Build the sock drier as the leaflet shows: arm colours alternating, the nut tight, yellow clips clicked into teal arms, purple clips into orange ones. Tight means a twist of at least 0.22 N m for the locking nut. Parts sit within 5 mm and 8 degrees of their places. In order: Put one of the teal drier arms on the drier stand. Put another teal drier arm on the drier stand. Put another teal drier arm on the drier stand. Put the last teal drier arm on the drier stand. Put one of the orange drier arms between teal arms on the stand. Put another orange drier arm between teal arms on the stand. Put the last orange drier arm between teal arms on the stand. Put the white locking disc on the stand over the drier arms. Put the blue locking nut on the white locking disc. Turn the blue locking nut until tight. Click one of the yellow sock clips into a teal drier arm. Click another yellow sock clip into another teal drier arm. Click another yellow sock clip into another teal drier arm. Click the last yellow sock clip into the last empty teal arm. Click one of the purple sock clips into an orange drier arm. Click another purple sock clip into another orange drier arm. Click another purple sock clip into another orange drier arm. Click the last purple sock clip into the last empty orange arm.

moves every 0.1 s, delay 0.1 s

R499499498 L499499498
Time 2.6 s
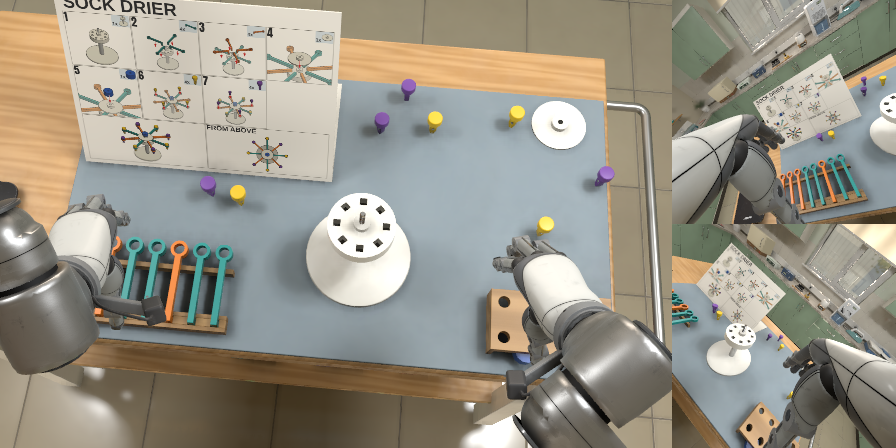C570 R552715299500600500484500599103t509490633i525612635m507613635r489613631e594719215 L434706309500600500516500401104t509510633i525388635m506387635r489387631e353664265

R499497498 L499497498
R499492499e500492501 L499492499e501494501
R499485499e500485501 L499486499e501487501
R499478498e500479501 L499480498e501482501
R499474498e500476502 L499475498e502479500
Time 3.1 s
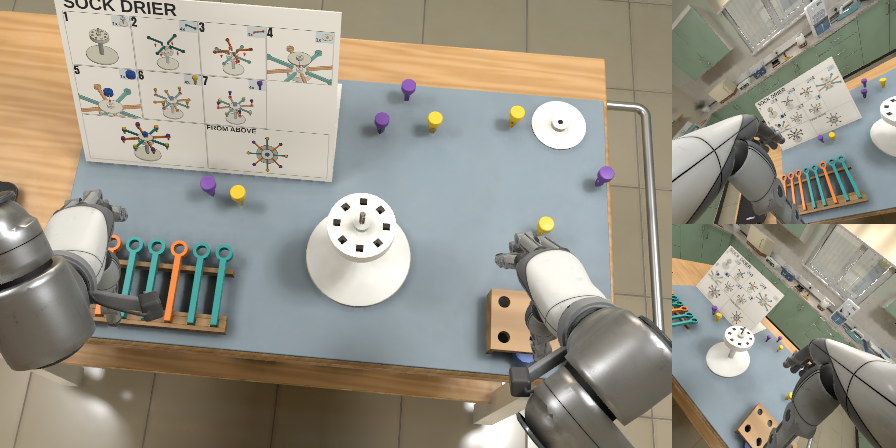C570 R552711299500600500484500599103t509490633i525612635m507613635r489613631e594716215 L434702309500600500516500401104t509510633i525388635m506387635r489387631e353661265

R499474499e500476502 L499474498e502479500
R499477499e500478501 L499477499e501481501
R499479498e500479500 L499479499e501481501
R499480498e500481500 L499480499e501481501
R499480498e500481500 L499480498e501481501
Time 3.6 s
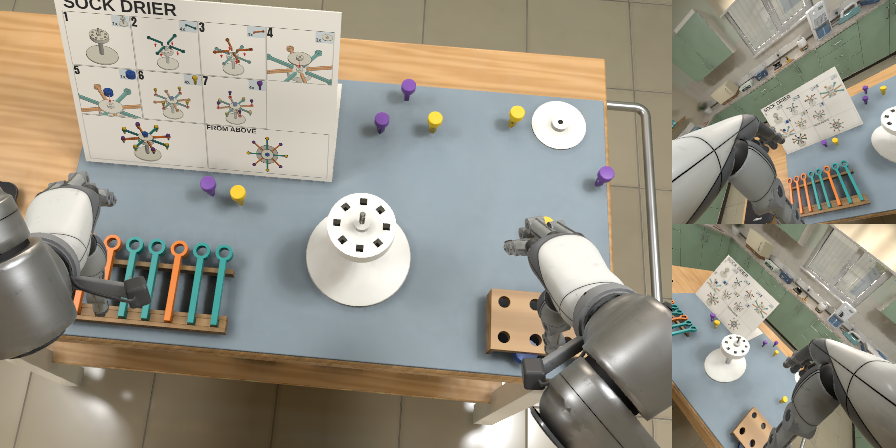C570 R552699299500600500484500599103t509490633i525612635m507613635r489613631e594704216 L434690309500600500516500401104t509510633i525388635m506387635r489387631e353649265

R499479499e500479500 L499479498e501481501
R499479499e500479500 L499479498e501481501
R499478498e500479501 L499478499e501481501
R499477498e500479501 L499478499e501480501
R499478498e500478501 L499479498e501480501
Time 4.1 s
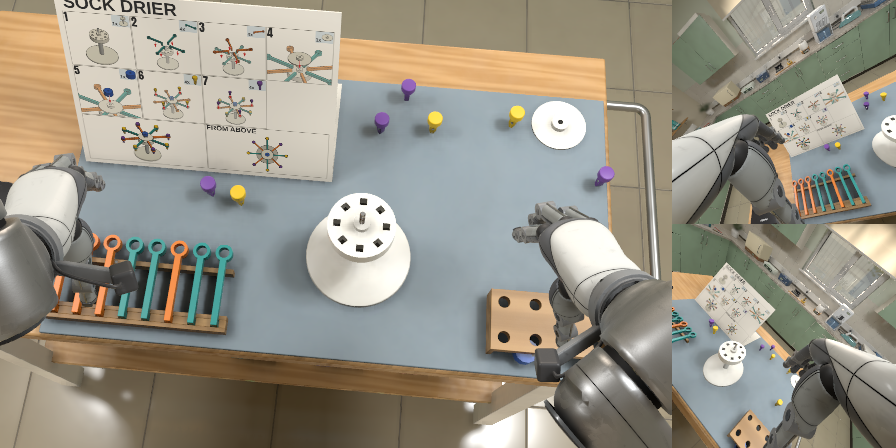C570 R552688299500600500484500599103t509490633i525612635m507613635r489613631e594693216 L434679309500600500516500401104t509510633i525388635m506387635r489387631e353639265

R499479498e500479500 L499480498e501481501
R499481498e500481500 L499481498e501482501
R499486499e500485499 L499486499e501485502
R499493499 L499493499e501492502
hold
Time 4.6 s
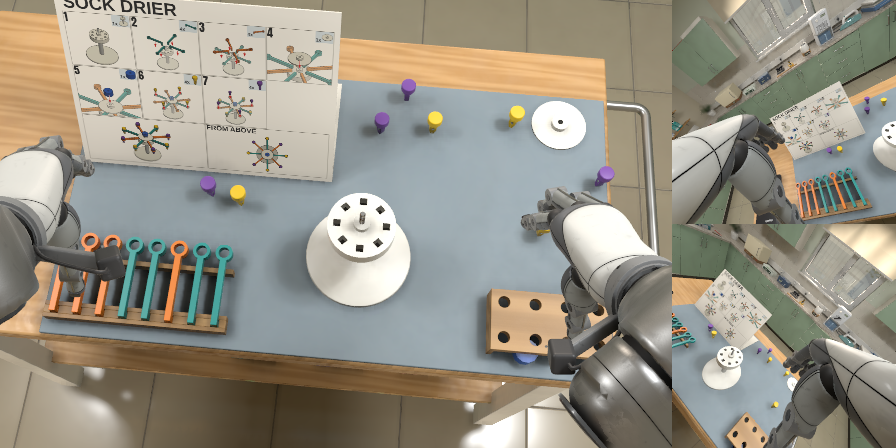C570 R552679299500600500484500599103t509490633i525612635m507613635r489613631e594683215 L434670309500600500516500401104t509510633i525388635m506387635r489387631e353628265

hold
hold
hold
hold
B498496506
B494487518
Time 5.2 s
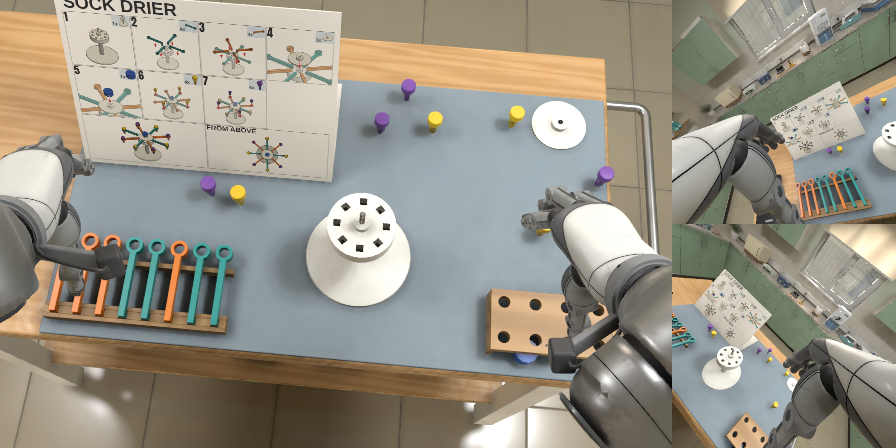C570 R552679299500600500484500599103t509490633i525612635m507613635r489613631e594682215 L434670309500600500516500401104t509510633i525388635m506387635r489387631e353628265

B490476532
B486465545
B483456557
B481450566
B480445571
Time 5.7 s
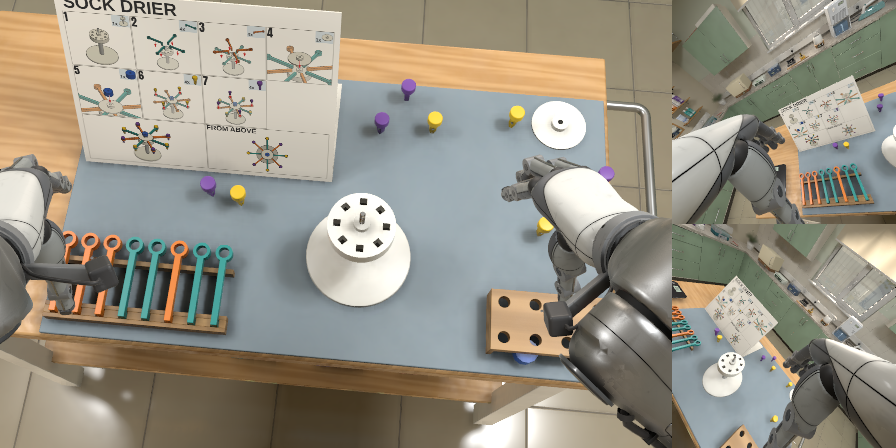C570 R548679309500600500471500596103t509490633i525612635m507613635r489613631e601683232 L430670303500600500529500404104t509510633i525388635m506387635r489387631e356627250

B479443574
B480444574
B481447570
B482452562
B484460553
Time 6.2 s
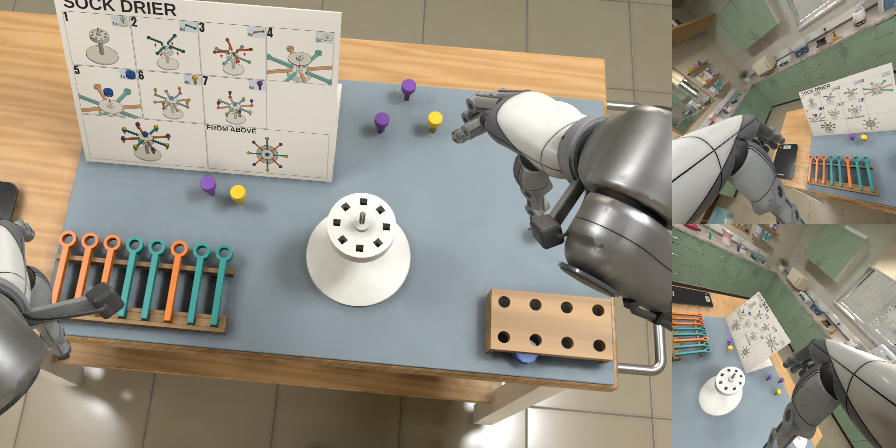C570 R539679328500600500447500585103t509490633i525612635m507613635r489613631e610682268 L427670292500600500553500415104t509510633i525388635m506387635r489387631e369628220

B488470541
B492480527
B496491512
hold
L499499497
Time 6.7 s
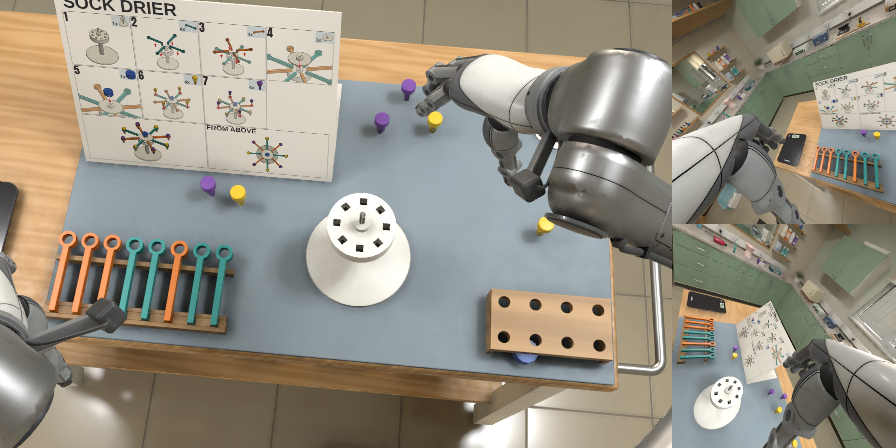C570 R532679337500600500436500577103t509490633i525612635m507613635r489613631e611682286 L426670285500600500564500423104t509510633i525388635m506387635r489387631e377628206

hold
hold
hold
hold
hold
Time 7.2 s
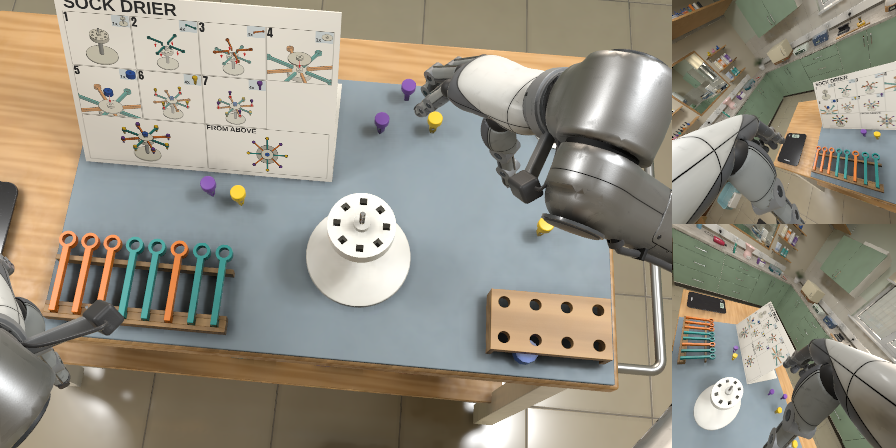C570 R532679336500600500436500577103t509490633i525612635m507613635r489613631e611682285 L426670285500600500564500423104t509510633i525388635m506387635r489387631e378627206

R498498497
hold
hold
Ri499500500m500495500r500499500
Ri496500500m499469495r499481501
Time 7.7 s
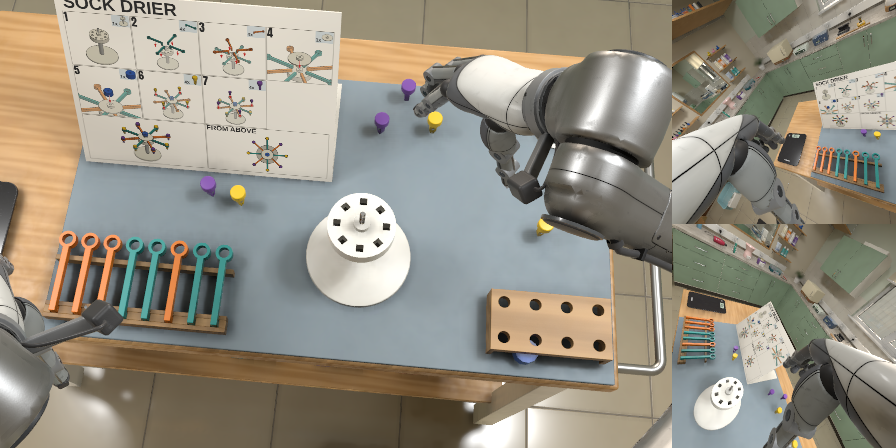C570 R532679336500600500436500577103t509490633i525612635m507613635r489613631e611682285 L425670285500600500564500423104t509510633i525388635m506387635r489387631e378628206

Ri493500500m499443473r499449488
Ri493500499m500444454r500434456
Rm501468453r501452446
R500499498m501490475r502481458
Rm501497492
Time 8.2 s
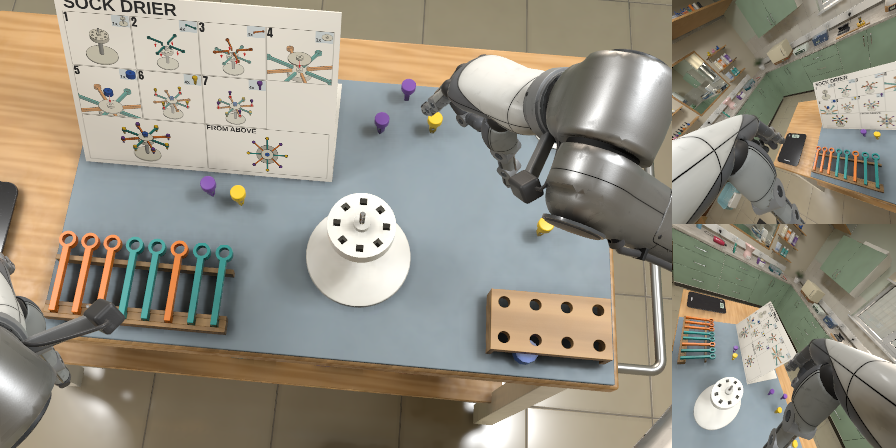C570 R532679336500600500436500577072t509490633i517609635m506549592r488545593e611682285 L426670285500600500564500423104t509510633i525388635m506387635r489387631e378628206

Rm500499496r501499493
R500499499t500503501i499501500r500501495
R503503502502502498500t501507501i499498500
R506509507503506496500t502510501i500494500m500500499
R512518515505510493500t502511500i500491500
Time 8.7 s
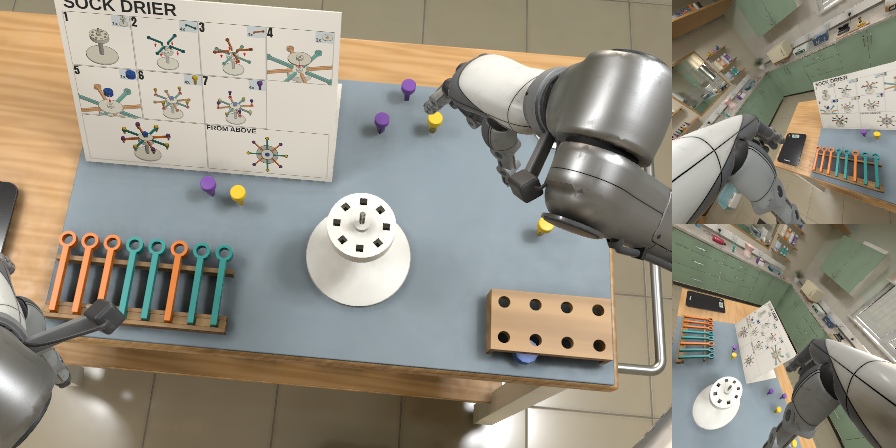C570 R533680337501600501437500578068t509493634i516608636m507547581r489543572e611682285 L426670285500600500564500423104t509510633i525388635m506387635r489387631e378628206

R517526522508514490500t501509500i500490500
R521534527510517487500t502509500i500490500
R525540530512518484500t501509500i500490500
R529542528516517481500t501510500i500490500
R532544524519514478500t502509500i500491500
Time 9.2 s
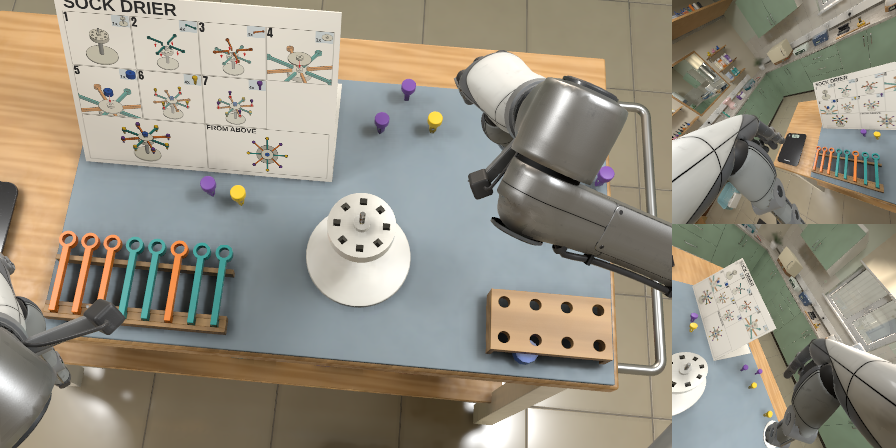C570 R543695351522597512459498591045t512508634i516592636m507547581r489543572e613682282 L426670285500600500564500423104t509510633i525388635m506387635r489387631e378628206

R533547516522507475500t501507500i500496500
R532550507524501473500t500502500i500497500
R527552492524493473500t500501500e514513478
R520553478521485474500t500501500e518515470
R513552464516478478500t500503499i501494499m500500499r500500499e521510463
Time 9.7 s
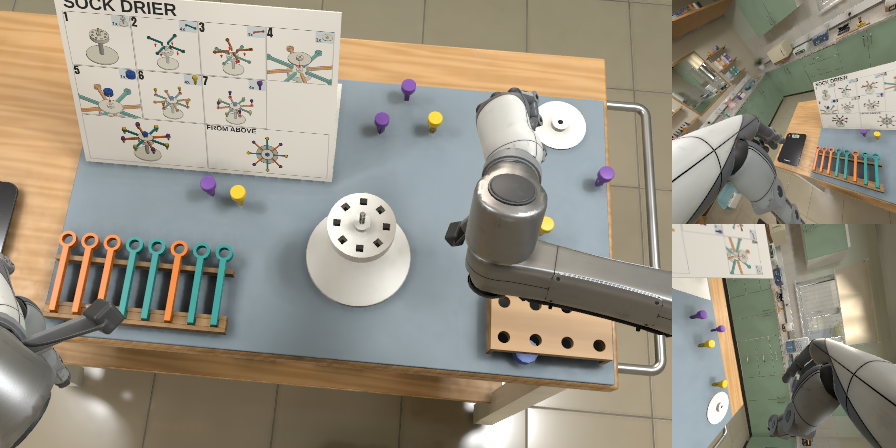C570 R561719359561567542463478590032t513517634i516584636m507547581r489543572e619685275 L426670285500600500564500423104t509510633i525388635m506387635r489387631e378628206

R508549455511475482500t500501500i500500499e521503461
R504544448505475486500i500501500e520494463
R503539445500476489500e518485467
R503536444498477492500m500500501e515481471
R504533444497478493500e512480475
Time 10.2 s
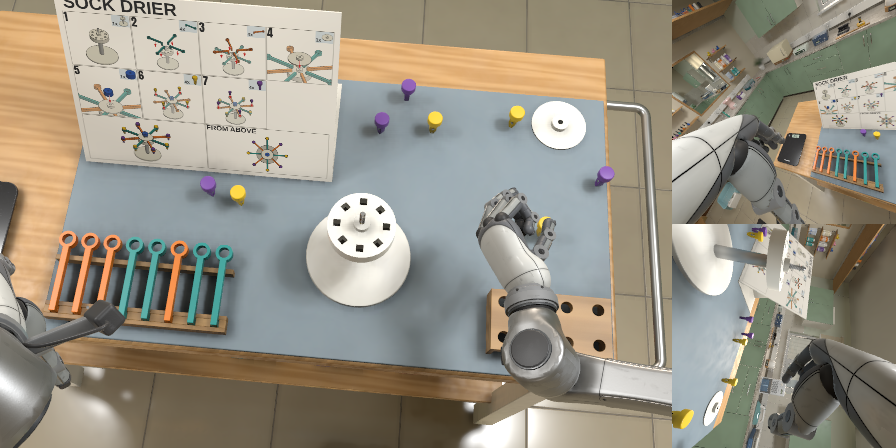C570 R564742337552539576423481561030t513518634i516583636m507547580r489543571e629685255 L426670285500600500564500423104t509510633i525388635m506387635r489387631e378628206

R506528442495480495500e510473481
R508523441493482497500e507467489
R508520440491482498500e503465496
R508518440490483497500e495465514
R508517444491484497500e489470529
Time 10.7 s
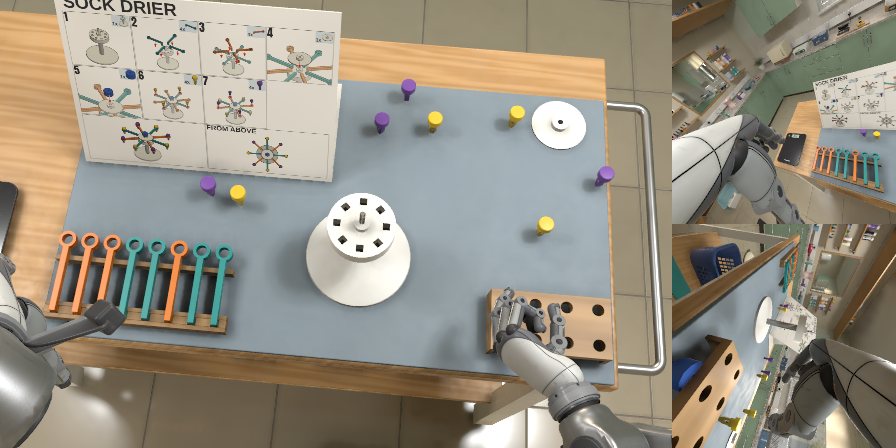C570 R566757307525543587405493531030t513518634i516583636m507547581r489543571e634671246 L426670285500600500564500423104t509510633i525388635m506387635r489387631e378628206

R507518451492486497500e487484532
R506522468494490498500e492500521
R505526484496494498500e496514511
R504528496e498522507
R501526503499499500500
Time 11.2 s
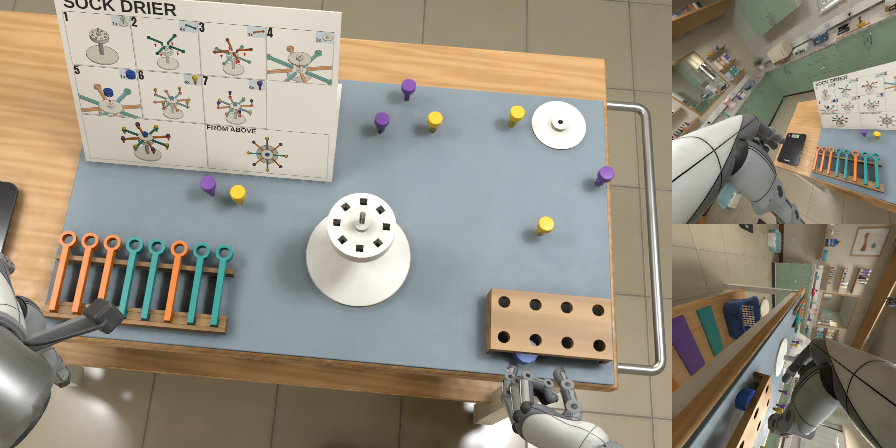C570 R569769287508552585400500510030t513518634i516583636m507547581r489543571e630666257 L425670285500600500564500423104t509510633i525388635m506387635r489387631e378628206

R500522506
R500517505
R500510502
hold
hold
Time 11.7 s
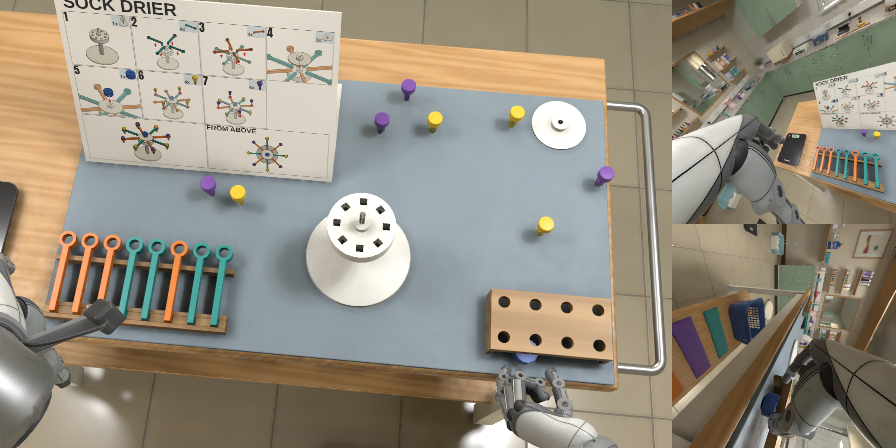C570 R569780289507552585400500509030t513518634i516583636m507547581r489543571e631676255 L426670285500600500564500423104t509510633i525388635m506387635r489387631e378628206

R500499499
hold
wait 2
R500498498
hold
hold
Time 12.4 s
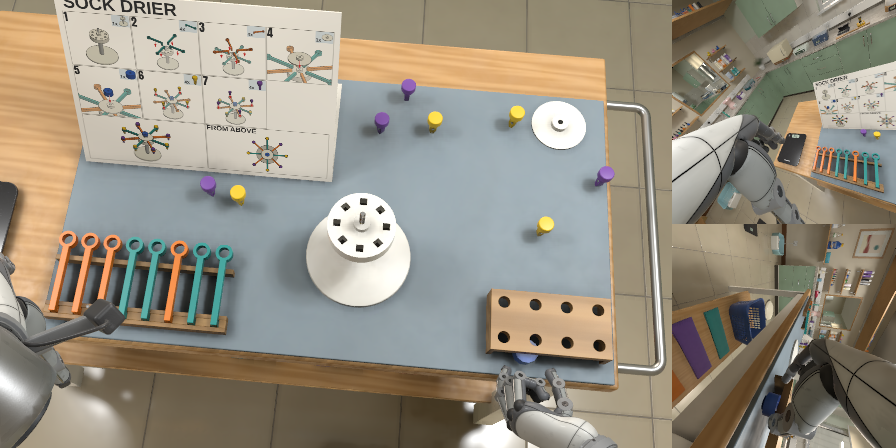C570 R569780289507553585400500509030t513518634i516583636m507547581r489543571e631676255 L426670285500600500564500423104t509510633i525388635m506387635r489387631e378628206

hold
R500504503501500501500
R501509507502500502500
R501510510502500502500
R501508511501500502500
R501505512501500501500
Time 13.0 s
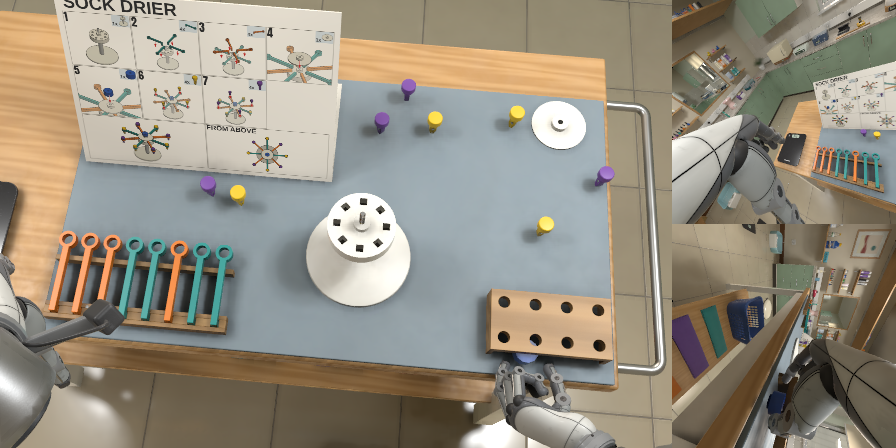C570 R570783292506551586400497509030t513518634i516583636m507547581r489543571e631680254 L426670285500600500564500423104t509510633i525388635m506387635r489387631e378628206

R501502510
R500500506
hold
hold
hold
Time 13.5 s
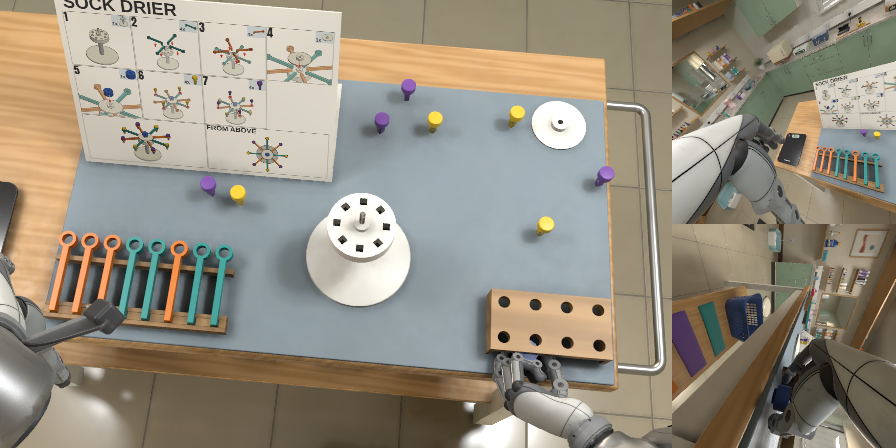C570 R570784297506551586400496509030t513518634i516583636m507547581r489543571e630681255 L426670285500600500564500423104t509510633i525388635m506387635r489387631e378628206

hold
Rt500502500i500498500
Rt501505500i500495500
Ri500494500
Rt501505500i500494500
Rt501504500i500494500
Rt501504500i500494500
Rt501504500i500494500
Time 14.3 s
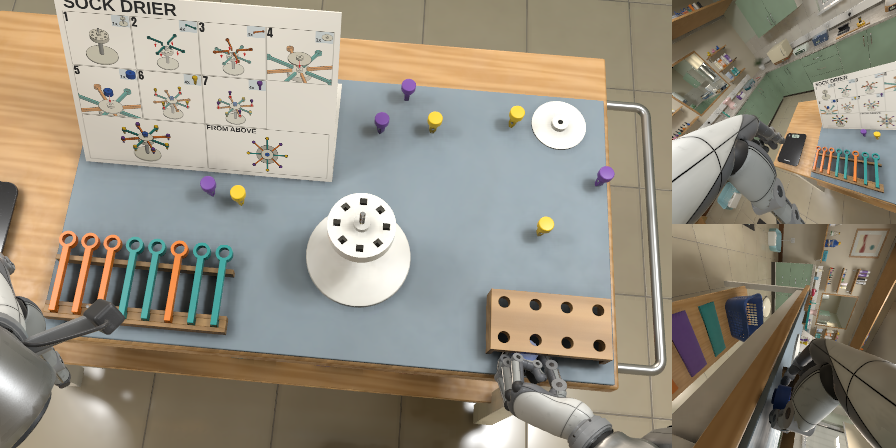C570 R570784297506551586400496509021t514524634i517576636m507547581r489543571e630681255 L426670285500600500564500423104t509510633i525388635m506387635r489387631e378628206

Rt501504500i500494500
Rt500503499i500496499m500500499
Rt501508498i501491497m500500497r500500498
Rt501514497i502486496m500500496r500500497
Rt501515496i502486496r500500497
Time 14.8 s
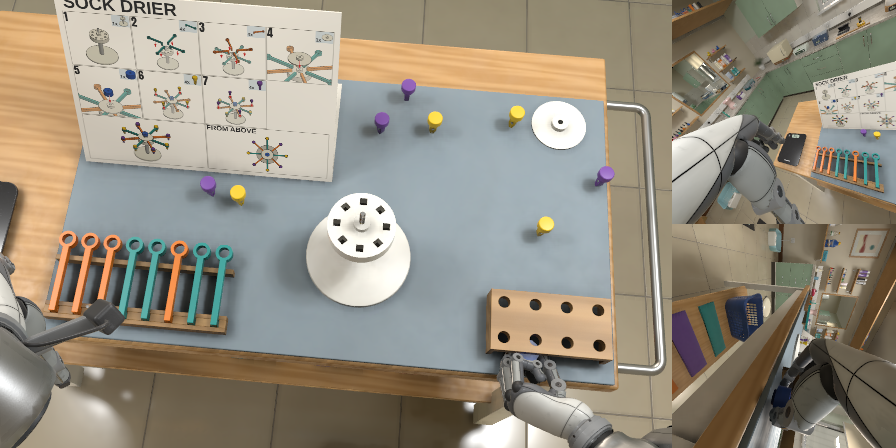C570 R570784297506551586400496509017t515526634i516572636m507547580r489543571e630681255 L426670285500600500564500423104t509510633i525388635m506387635r489387631e378628206

Rt501516496m500500497r500500497
Rt501515496m500500497r500500497
Rt501515497i502486496m500500497r500500497
Rt501514497m500500497r500501497
Rt501515497m500500497r500501497
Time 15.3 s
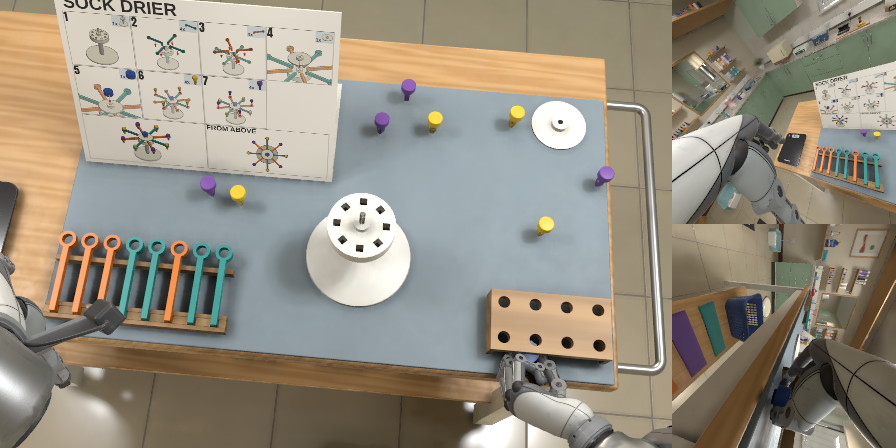C570 R570784297506551586400496509016t515527634i517571635m507547574r489544565e630681255 L426670285500600500564500423104t509510633i525388635m506387635r489387631e378628206

R500499498t501515496m500500497r500501497
R500499494t501515496m500500497r500501497
R499499490t501515496m500500497
R499499488t501514497m500501498r500501499
R499499487t501514497m500501498r500501499
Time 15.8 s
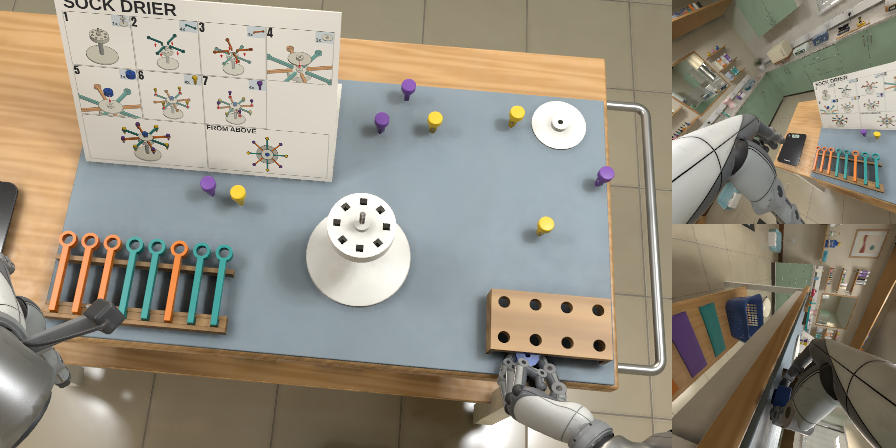C570 R570784295506551586400496509016t515527634i517571635m507547570r489545561e630681255 L426670285500600500564500423104t509510633i525388635m506387635r489387631e378628206

R499499487t501515497m500501499
R499499489t501515496
R499499493t501515496
Rt501515496
Rt501514497
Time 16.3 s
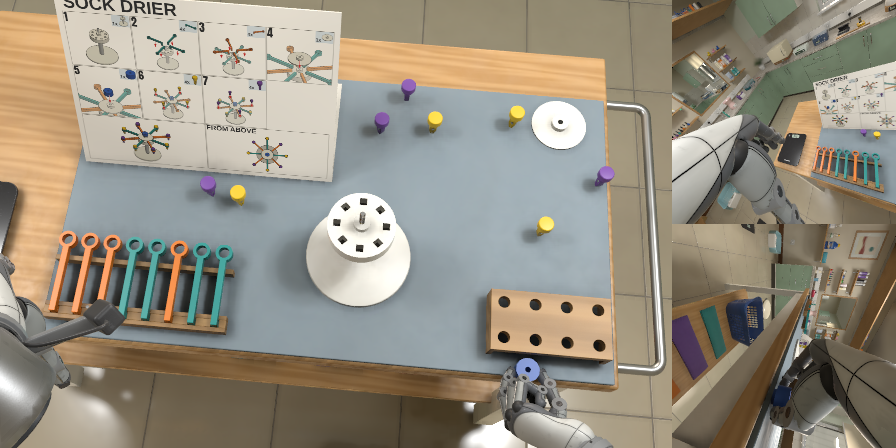C570 R569784290506551586400496509016t515527634i517571635m507548568r489546560e631682252 L426670285500600500564500423104t509510633i525388635m506387635r489387631e378628206

Rt501514497
R500498499t501515497
R500490497t501515496
R499480496t501515496
R499469496t501515496
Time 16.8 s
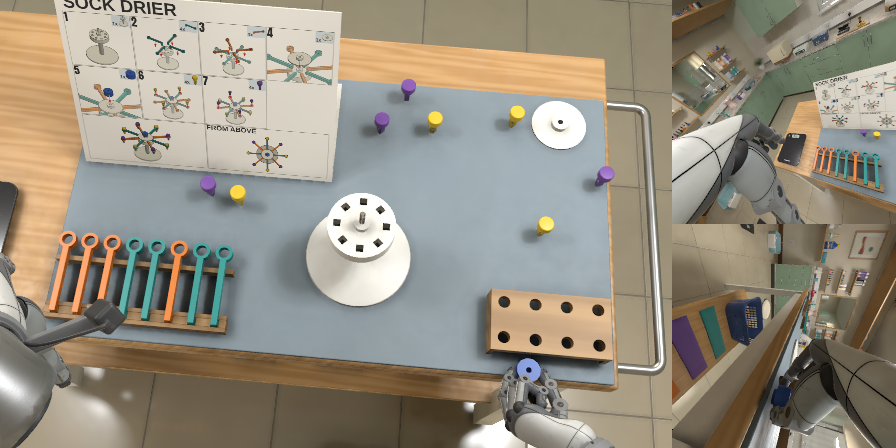C570 R569782289506551586400496509016t515527634i517571635m507548568r489546560e631681252 L426670285500600500564500423104t509510633i525388635m506387635r489387631e378628206

R499461499t501515497
R498459507500502500500t501515497e486461529
R496462518501505500500t501515497e481464535
R493474534501509500500t501515496e483477528
R490487548501513500500t501515496
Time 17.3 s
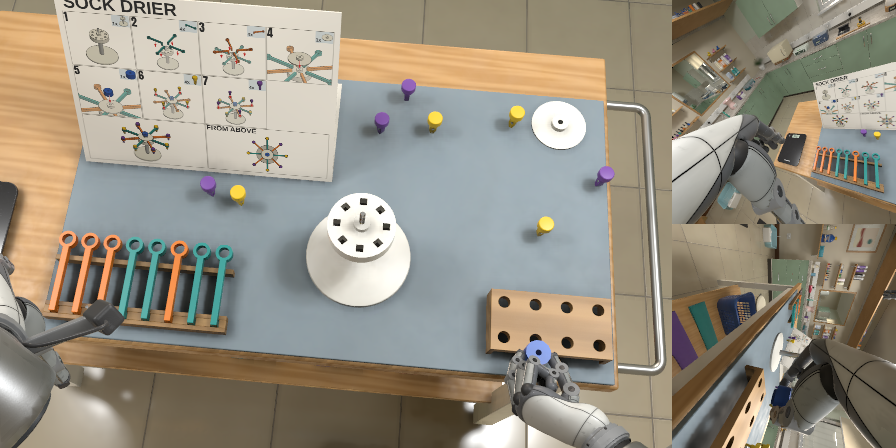C570 R568763294510552585401497513016t515527634i517571635m507548568r489546560e626662265 L425670285500600500564500423104t509510633i525388635m506387635r489387631e378627206

R488494556500515500500t501515496
R487497559500516501500t501514496
R487499561500517501500t501514497
R486499561500517500500t501515497
R486499562500516500500t501515497
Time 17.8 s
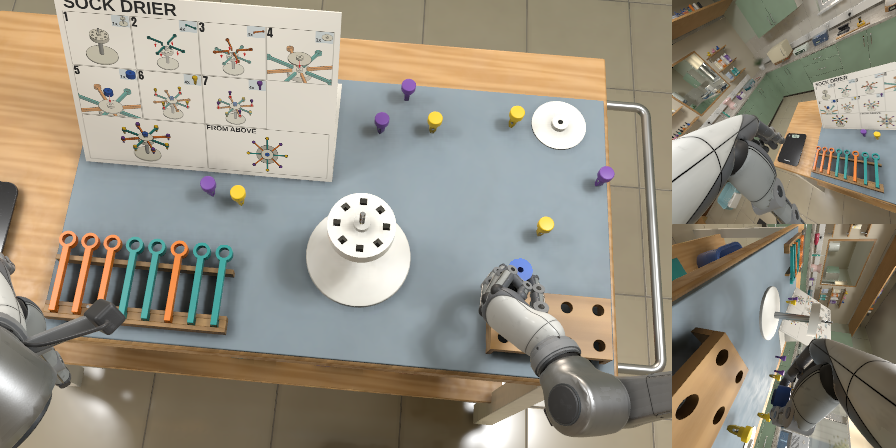C570 R563761326533552578409497541016t515527634i517571635m507548568r489546560e623665270 L426670285500600500564500423104t509510633i525388635m506387635r489387631e378628206

R486499562500516501500t501515496i501486496
R486499562500516501500t501515496
R486499561500516501500t501515496
R486502560500516501500t501515496e472545524
R487507555500514501500t501514496
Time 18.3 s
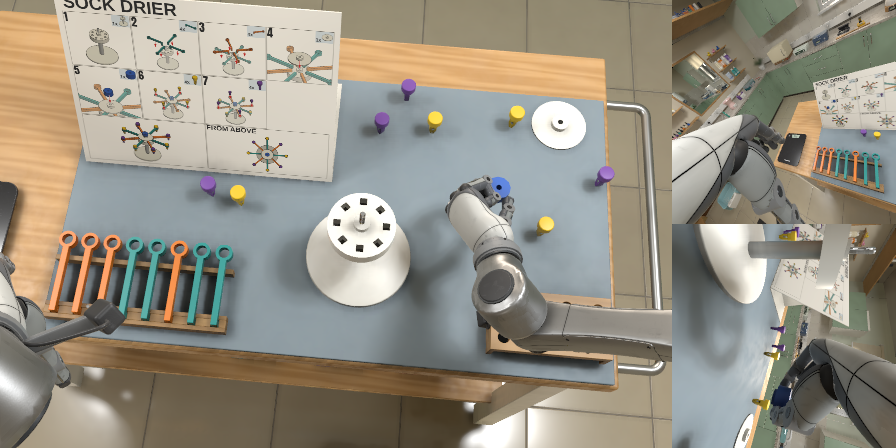C570 R557762359555553565425497566016t515527634i516571635m507548568r489546560e617687276 L426670285500600500564500423104t509510633i525388635m506387635r489387631e378628206

R489517541500510501500t501514496
R493527525500507501500t501515496
R497532511t501515497
R499531503t501515497
R500526499t501515497
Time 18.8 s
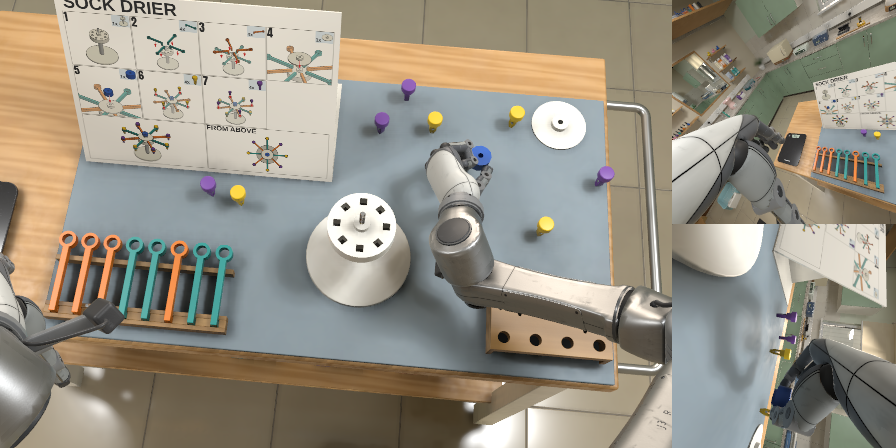C570 R554775375563554555436497577016t515527634i516571635m507548568r489546560e604708283 L425670285500600500564500423104t509510633i525388635m506387635r489387631e378627206

R499521498t501515496e491515499
R499515498t501515496e492510501
R499510499500500500500t501515496
R500505498t500514497
R500501498t500514497
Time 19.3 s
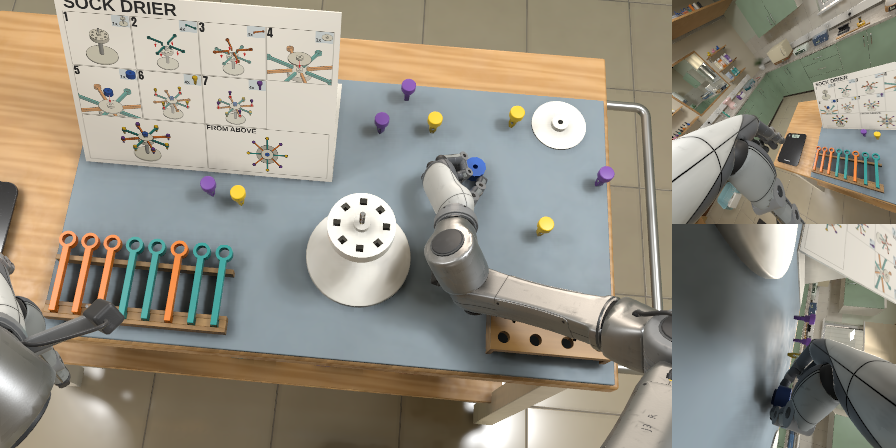C570 R553784375563554556436496577016t515527634i516571635m507548568r489546560e600715282 L425670285500600500564500423104t509510633i525388635m506387635r489387631e378627206

Rt500515496
Rt500515496
Rt500511498i502489498
Rt500504499i501496499
Rt500499500i500500499
R500494499i500501500
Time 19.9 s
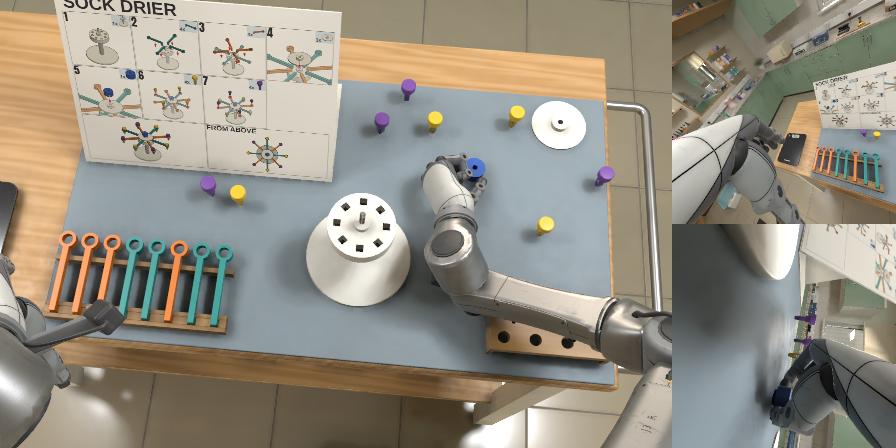C570 R553784375563554556436496576017t515527634i516572636m507548568r489546560e600715282 L426670285500600500564500423104t509510633i525388635m506387635r489387631e378627206

R500486499t500499500
R500477498499500501500t500499500i500501500
R499472497498500503500t500497500i500502500
R497468497496500505500t499493500i500508500m500499504r500499503
R497468497494500507500t499491500i500510500m500499507r500498506e510470507
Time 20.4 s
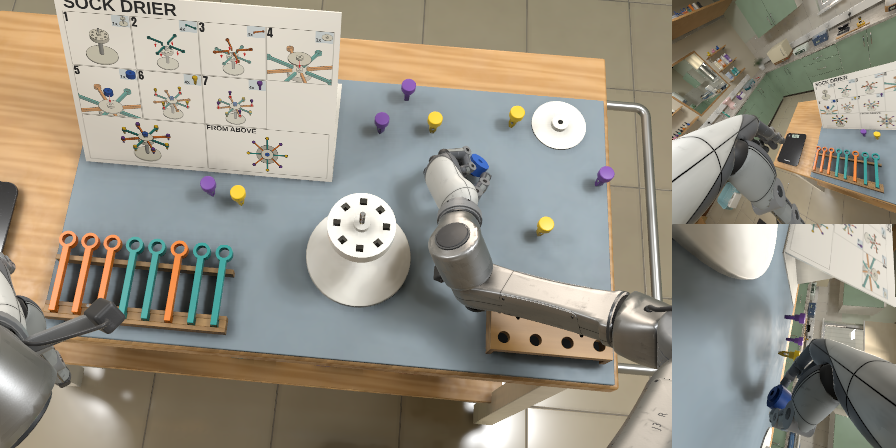C570 R553777375562556555436496576020t514524634i516574635m507548568r489546560e603709282 L426670285500600500564500423104t509510633i525388635m506387635r489387631e378627206

R498473497494500506500t499494500m500498508r500498508
R498482497496500504500t500498500m500500507r500498507
R499490498m500500505r500499505
Rr500500503
R500498499m500500502
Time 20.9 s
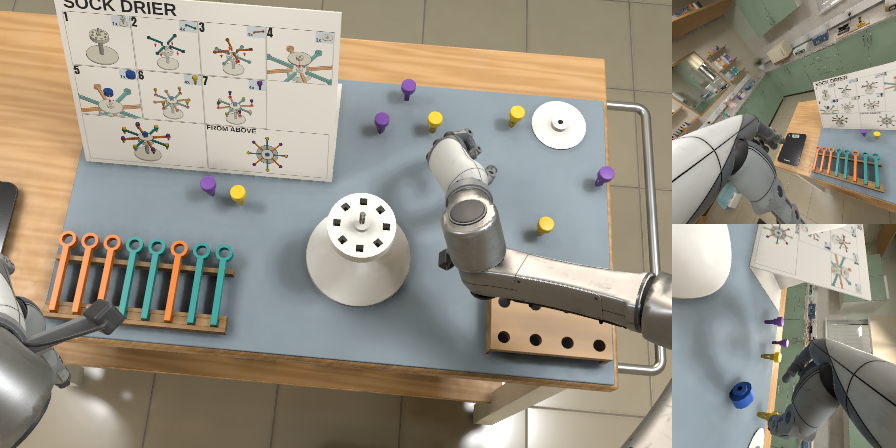C570 R552766374556565550436497577032t513517634i516584635m507547578r489543569e607698284 L426670285500600500564500423104t509510633i525388635m506387635r489387631e378628206

Rr500500501
hold
Rt499497501i501505501m499500505r500500501
R500498499500500501500t498489502i503514502m498505524r500498514
Rt497480501i505519501m498530547r498511542
Rt496477498i505519499m500557548r497542557
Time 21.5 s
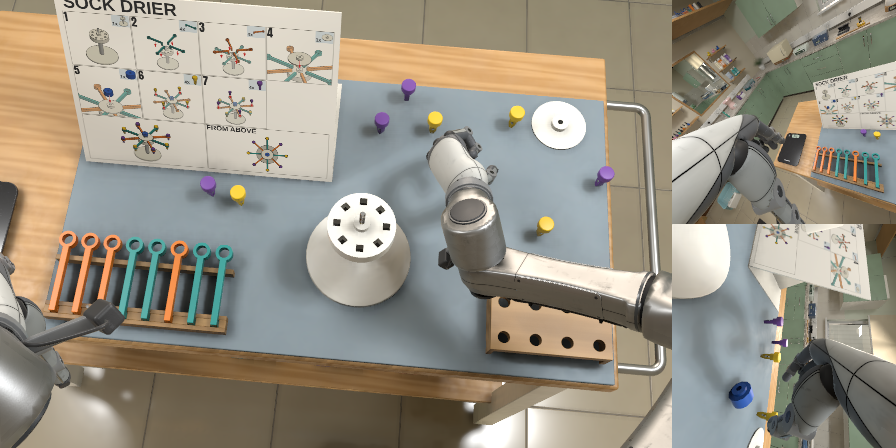C570 R552766374556566550436497577038t512513635i517590637m506546588r489542574e607698284 L426670285500600500564500423104t509510633i525388635m506387635r489387631e378628206

Ri503513498m501554530r498568544
R500499498i504509498r500559518
Rm501517500r502528501
Rr502511498
Rt500499500
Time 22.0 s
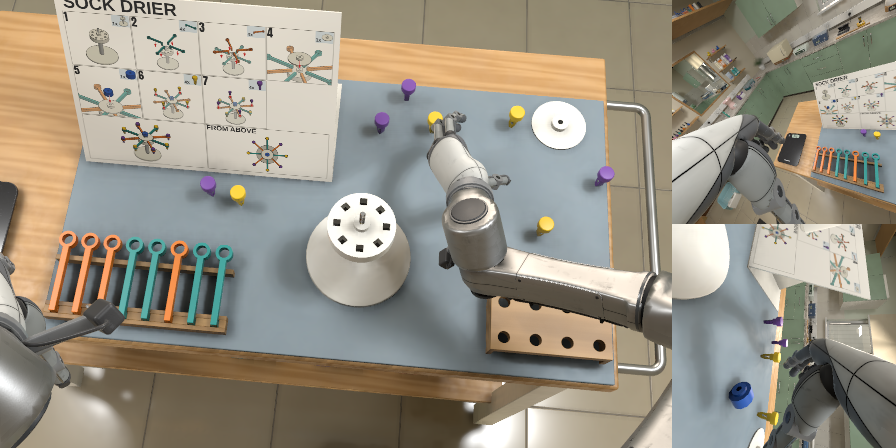C570 R552766374556566550436496577102t509491633i524612635m506606636r488609632e608698284 L426670285500600500564500423104t509510633i525388635m506387635r489387631e378628206

R499497498t501504501i500496501m500497500r500499500
R496491495499499501500t501508501i500493501m500492500r500492500
R491483491497497503500t502511500i500490500m500489500r500489500
R484473484494494506500t502510500i500490500m500489500r500489500
R478463479492492508500t502510500i500490500m500490500r500489500
